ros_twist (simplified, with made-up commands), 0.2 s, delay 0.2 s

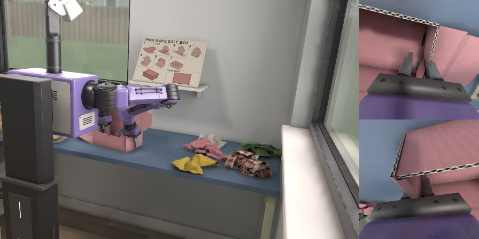R 478 -179 24, 36 -9 -93, 16 99 -3, 15. L 500 46 36, 0 0 -100, 13 99 0, 34. Base. Camera -1034 -937 629, 92 31 -25, 33 -94 7

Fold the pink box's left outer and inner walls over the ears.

right_twist: {linear: {x: 0.000, y: 0.000, z: 0.000}, angular: {x: 0.00, y: 0.00, z: 0.00}}
right_gripper: {position: 0.014}
left_twist: {linear: {x: 0.000, y: 0.000, z: 0.000}, angular: {x: 0.00, y: 0.00, z: 0.00}}
left_gripper: {position: 0.034}
cmd_vel: {linear: {x: 0.000, y: 0.000}, angular: {z: 0.00}}
